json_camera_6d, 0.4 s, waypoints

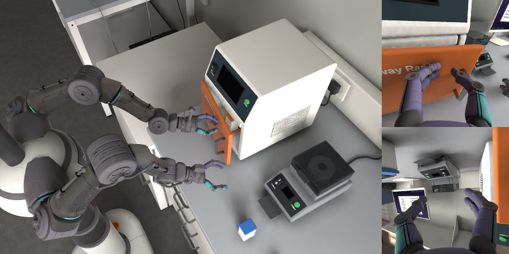R 90 140 952, 94 13 32, -8 -82 57, 54, tips 0 -33 96, 8 32 97, -8 32 97. L 73 -4 1013, 98 8 18, 4 81 -58, 15, tips 0 13 96, 8 -12 96, -8 -12 96. Camera 988, -5 -57 -82
{"right": {"position": [0.090, 0.140, 0.952], "rotation": [-0.334, 0.562, 0.757, -0.084, -0.818, 0.570], "gripper": 0.054, "thumb": [0.000, -0.033, 0.096], "index": [0.008, 0.032, 0.097], "middle": [-0.008, 0.032, 0.097]}, "left": {"position": [0.073, -0.004, 1.013], "rotation": [0.191, -0.578, -0.793, 0.043, 0.812, -0.582], "gripper": 0.015, "thumb": [0.000, 0.013, 0.096], "index": [0.008, -0.012, 0.096], "middle": [-0.008, -0.012, 0.096]}}

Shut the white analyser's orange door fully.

{"right": {"position": [0.090, 0.140, 0.952], "rotation": [-0.334, 0.564, 0.755, -0.093, -0.817, 0.570], "gripper": 0.054, "thumb": [0.000, -0.034, 0.096], "index": [0.008, 0.032, 0.097], "middle": [-0.008, 0.032, 0.097]}, "left": {"position": [0.098, -0.011, 1.016], "rotation": [0.145, -0.590, -0.794, 0.102, 0.807, -0.581], "gripper": 0.015, "thumb": [0.000, 0.014, 0.096], "index": [0.008, -0.013, 0.096], "middle": [-0.008, -0.013, 0.096]}}
